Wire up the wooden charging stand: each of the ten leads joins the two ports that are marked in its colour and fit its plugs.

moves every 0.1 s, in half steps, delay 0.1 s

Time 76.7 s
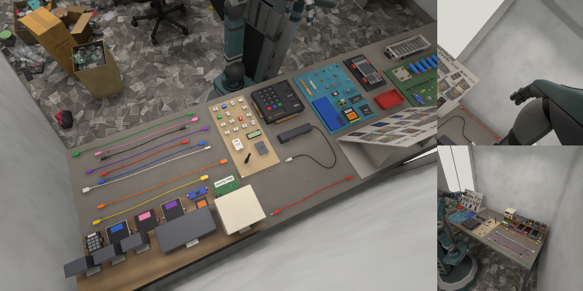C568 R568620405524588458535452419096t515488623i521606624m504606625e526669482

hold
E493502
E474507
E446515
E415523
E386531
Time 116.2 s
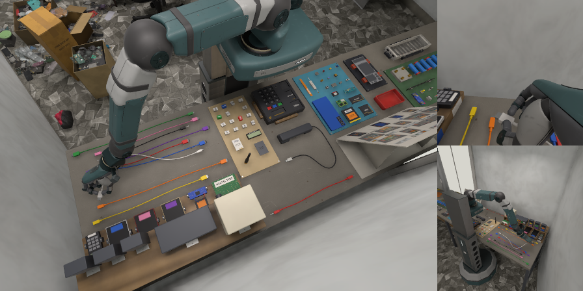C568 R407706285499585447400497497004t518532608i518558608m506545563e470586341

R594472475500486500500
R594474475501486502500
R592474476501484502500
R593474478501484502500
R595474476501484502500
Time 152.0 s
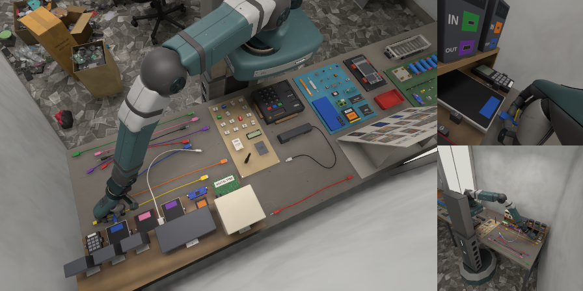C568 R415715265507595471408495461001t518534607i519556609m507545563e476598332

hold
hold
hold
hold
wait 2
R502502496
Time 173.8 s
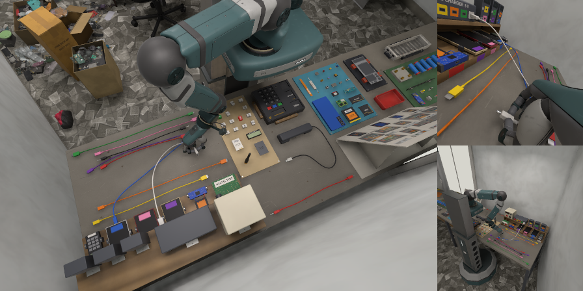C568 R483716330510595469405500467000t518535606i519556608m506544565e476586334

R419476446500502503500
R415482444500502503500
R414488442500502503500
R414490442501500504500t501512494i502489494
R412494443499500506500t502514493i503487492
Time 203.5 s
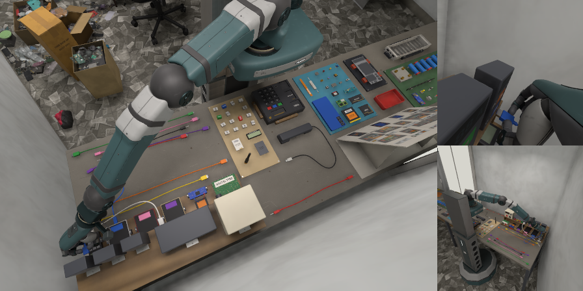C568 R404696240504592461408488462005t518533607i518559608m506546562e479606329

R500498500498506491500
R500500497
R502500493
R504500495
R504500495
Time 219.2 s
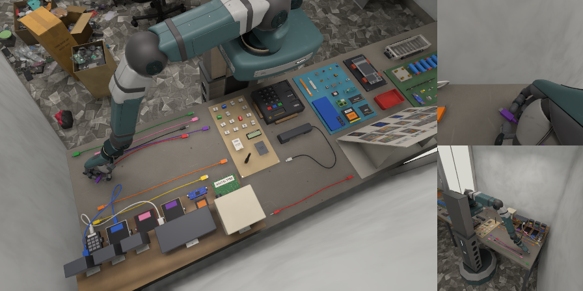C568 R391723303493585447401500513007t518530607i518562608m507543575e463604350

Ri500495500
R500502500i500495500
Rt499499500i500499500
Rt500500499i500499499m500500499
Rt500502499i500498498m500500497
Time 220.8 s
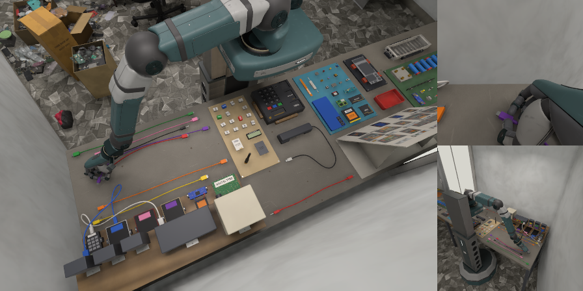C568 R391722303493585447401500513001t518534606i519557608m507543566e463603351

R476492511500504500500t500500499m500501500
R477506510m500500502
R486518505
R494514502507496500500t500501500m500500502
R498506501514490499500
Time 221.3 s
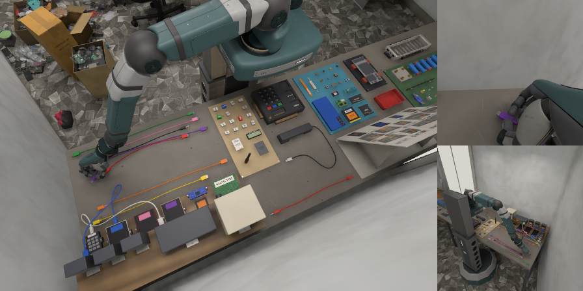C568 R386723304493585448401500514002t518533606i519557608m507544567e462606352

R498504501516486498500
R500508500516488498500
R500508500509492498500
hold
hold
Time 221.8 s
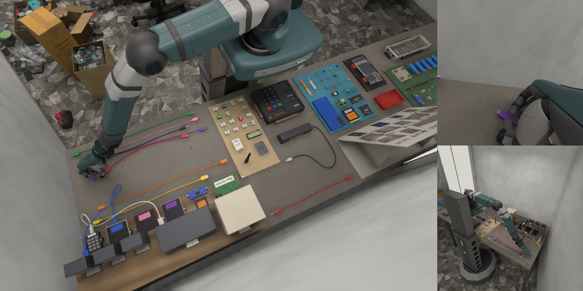C568 R386723305498591458400500505002t519533606i519557607m507544567e462606352

Rt499504498i501495498
R504504499t500511495i502489495
R511480494500498500500t501518490i504483489m500500499
R519454488500496500500t502521487i505480486m500500498
R532430479500494500500t502523486i505479485m500500497
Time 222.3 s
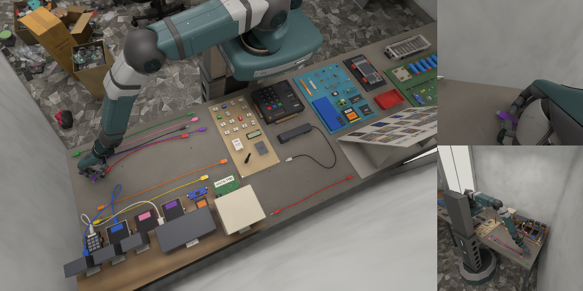C568 R387718304498591458400500503002t519534606i519556608m507544567e462600351

R548426474500492500500t501520488i504481487m500500497
R559430468501490502500t501516491i504485490m500500497
R570436463501488502500t501517490i504484489m500501498
R575440464501486502500t501519488i504482487
R579444466500486503500t502521487i505480486
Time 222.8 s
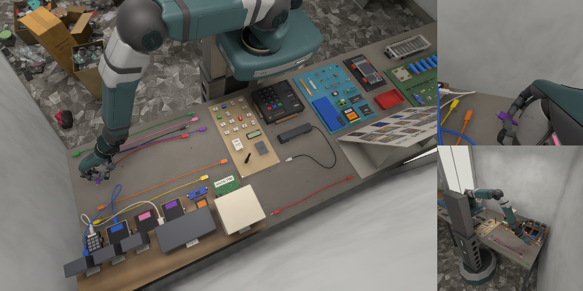C568 R404700296501591458400498493002t519534607i518556608m507545563e469578347

R588458471500486503500t502523485i505479484
R597474480500486500500
R600494490500486500500i505479483
R600510497500488503500
R598524501500488503500
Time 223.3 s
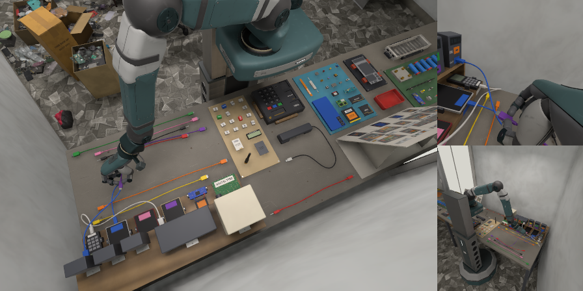C568 R429695293504591458402495481002t519534607i519556609m507545563e477567342

R596536505500488500500
R590550507500488500500t502521486i505480484
R582558506500488503500t501518489i504483488m500500499
R572562499500488503500t501514492i503486491m500501498
R565558486500488500500t500511494i502489493
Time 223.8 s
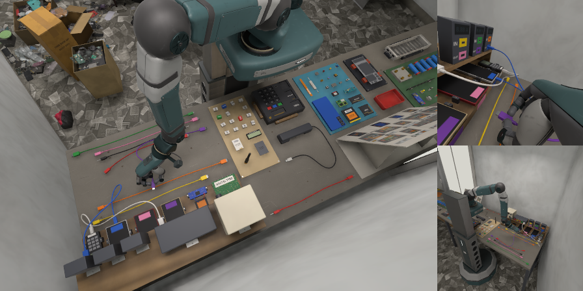C568 R452708294507591458405493470002t519534607i518556609m507545562e480576333

R550544470500488500500m499500500
R534528462500488500500m500499501
R518514474
hold
hold
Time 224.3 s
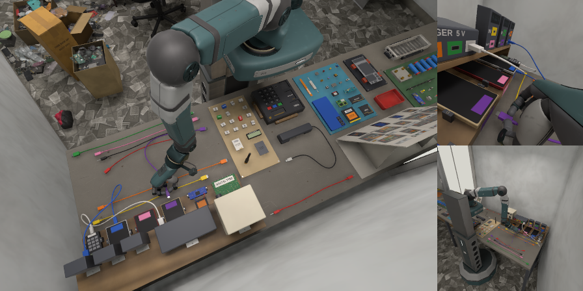C568 R460715288510591459407493463002t518534607i519556609m507545562e484583328

hold
R502496493501498502500
R502494489501494502500
R502496489502496503500
R501498492501496502500
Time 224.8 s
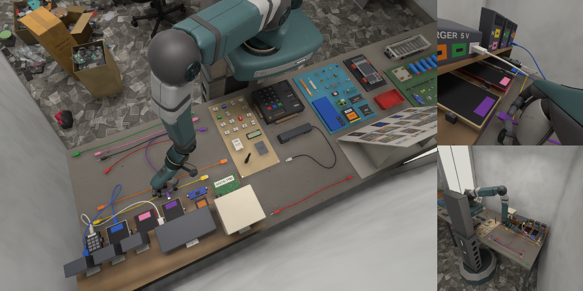C568 R460714287510591460409492460002t518534607i519556609m507545562e485582327

R502498493
R504498495
R502498496
R502500496
R502500496
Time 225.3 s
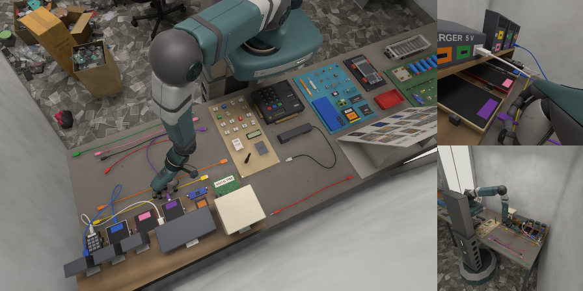C568 R461714285510591461409492459002t517534607i519556609m507545562e485582327

R502500496t502512494i503487492m500500501
R501500494500500500500t502514493i503485490
R501502494t503516491i504483488
Rt503519489i504481486
Rt504521487i505480484
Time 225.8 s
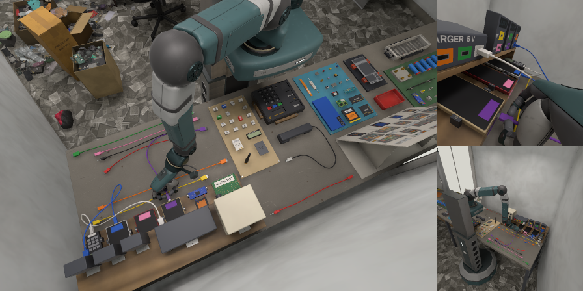C568 R461714285510591460409493459002t517534607i519556609m507545563e485582326

R500500497500500500500t504522486i505478483
hold
hold
R502502499
hold
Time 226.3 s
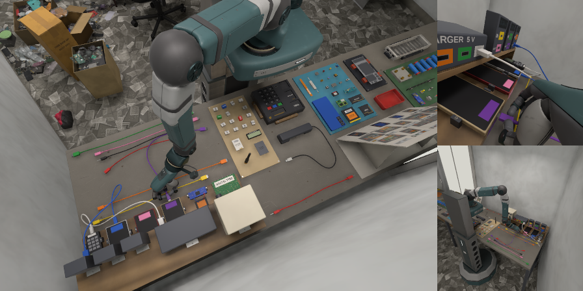C568 R461714285510591460409493459002t517534607i519556609m507545563e485582326

R503504498
hold
hold
R502502496500500500500
hold
hold
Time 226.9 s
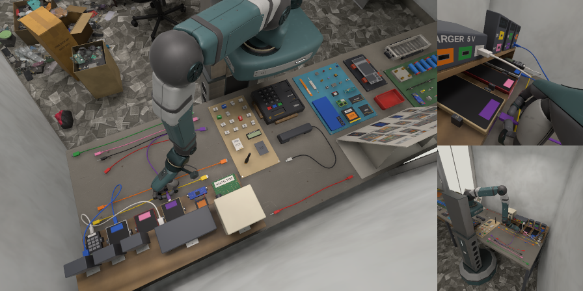C568 R461714285511591460409493459002t517534607i519556609m507545563e485582326

R502502499502502496500
R500502500504504492500
R500502500505504494500
R499500498
R500500497500500500500
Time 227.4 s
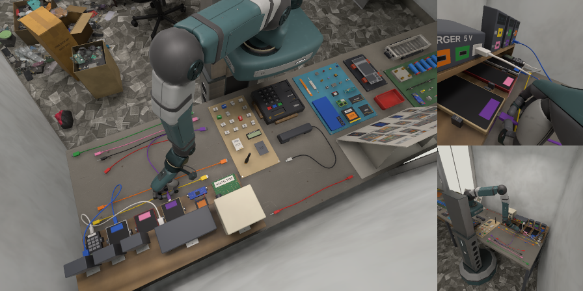C568 R461714285514591462408498461002t518534607i519556609m507545563e486581327

hold
R501502494
hold
R501502494
hold
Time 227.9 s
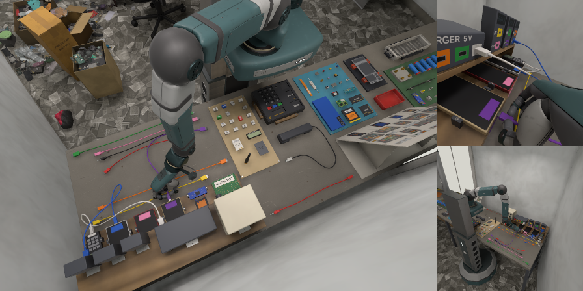C568 R461714285514591461408497461002t517534607i519556609m507545563e486581326

hold
hold
R499502496
hold
R499504496
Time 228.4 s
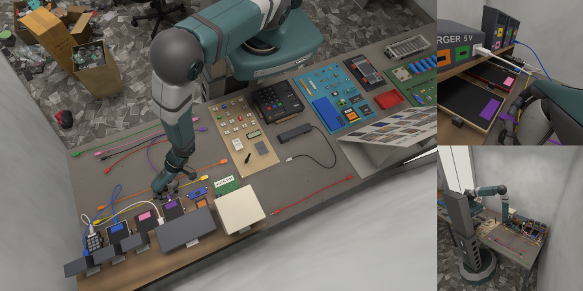C568 R461714285514591461408497461002t517534607i519556609m507545563e486581326

hold
Rt505522486
R498500494
R498500494500500500500
hold
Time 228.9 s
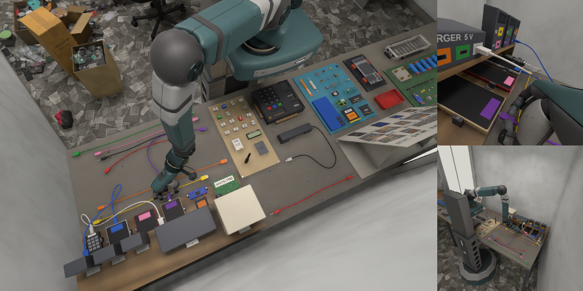C568 R461715285514591461408498461001t517534607i519556608m507545563e486581326

hold
R498500497
R496498501501500502500
R494498505
R493500508
hold
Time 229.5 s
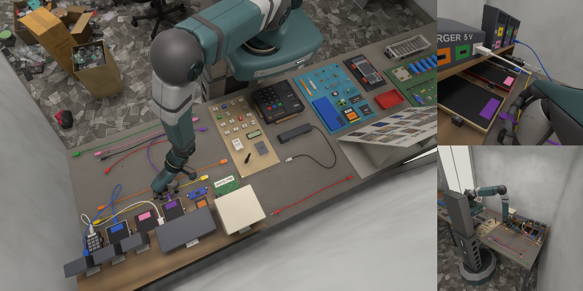C568 R461715285513591462408497461002t519534607i519555608m507545563e485581327

Rt502520488i504482486m500500499
R500498497t502516491i504485489m500501498
Rt501511494i502489492
R500498497i502489493
Rm500500501
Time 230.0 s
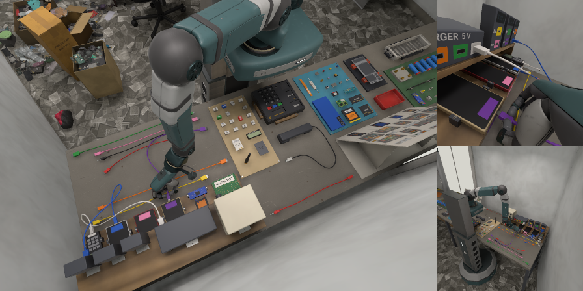C568 R461715285513591462408497462002t519534607i520556608m507546561e485581327

Rt502513494i500486490
Rt503511495i497488491
hold
Ri501489492
hold
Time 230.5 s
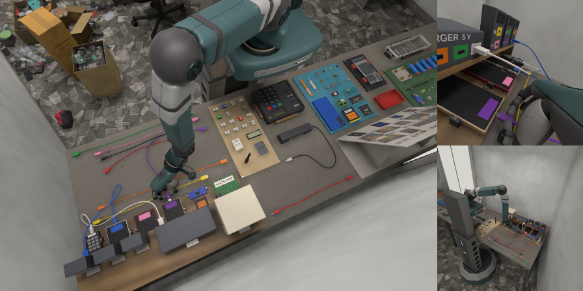C568 R461715285513591462408497461002t518533607i520555608m507546562e485581327

Rt503513493i502488492
Rt503515492i503488492
Rt502517490i503486490
Rt502519488i504484488
R498500501t502522486i504482486
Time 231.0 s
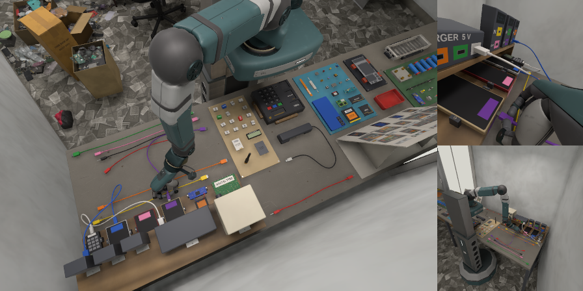C568 R461715285513591462408497461002t520533607i519555608m507546562e485581327

R497500502t503524484i505480484
R496500501t502520488i504483488
Rt502516491i503486491m500500499
R497500500500500500500t501512494i502490494
hold
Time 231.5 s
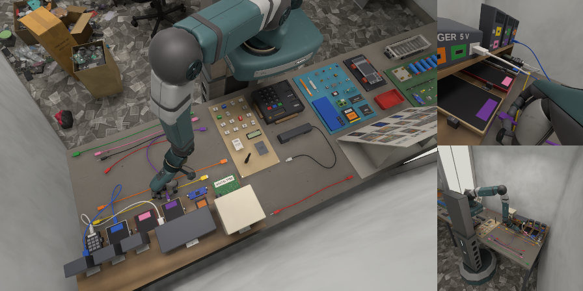C568 R460715285513591462408497462002t520533607i519555608m507546562e485581327

hold
hold
R502500503m500499501
R504498505
R504498505
hold
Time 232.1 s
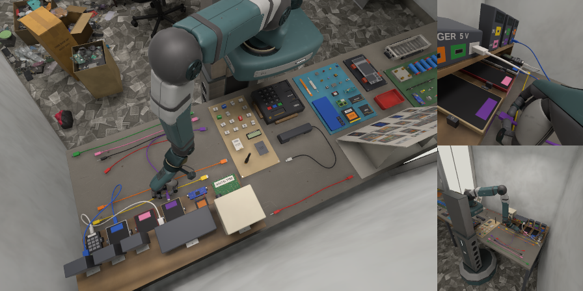C568 R460714286513591462408497462002t520533607i519555608m507545562e485581327

hold
R502500499
R502500496
R502500496
hold
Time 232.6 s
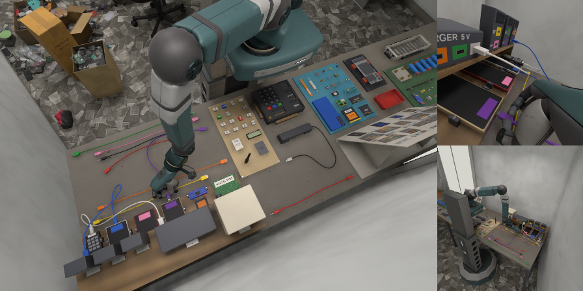C568 R461714285513591462408497462002t520533607i519555608m507545562e485581327

hold
R500498497
R502498496
R502500496500498500500
R502500496t501514492i503488492
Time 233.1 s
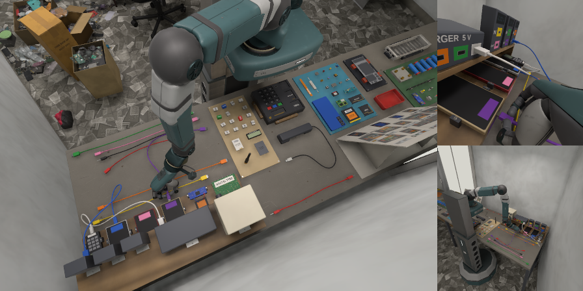C568 R461714285513591462408497461002t519533607i519555608m507545562e485581327

R502500496t501516490i503486490
R502500496t502519489i504484489
Rt502521487i504482487
R500502497t503522486i505480485
Rt503523485i505479484
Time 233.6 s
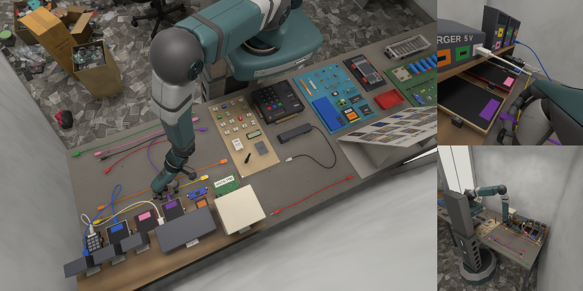C568 R461714285514591462408497461002t519534607i519556608m507545562e486581327

hold
hold
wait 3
R499500498
R499502498
hold
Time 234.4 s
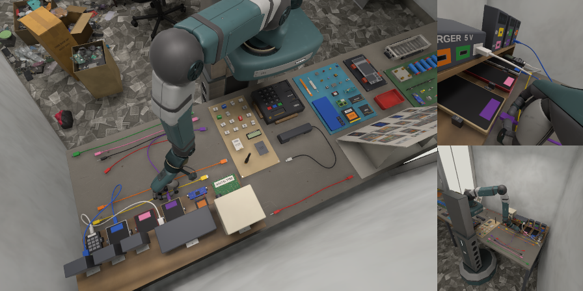C568 R461715285514591462408497461001t519534607i519555608m507545562e486581326

R498502497
hold
R499500496
hold
R501500494
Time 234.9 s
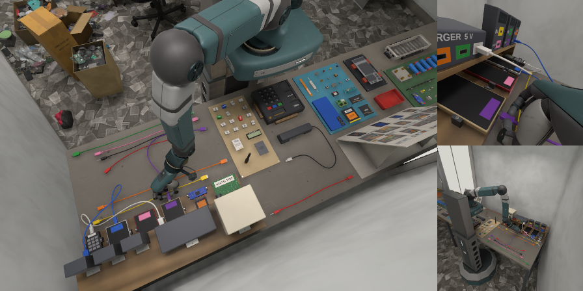C568 R461715284514591462408497461001t519534607i519555608m507545562e486581326

hold
hold
hold
hold
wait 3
R499502496
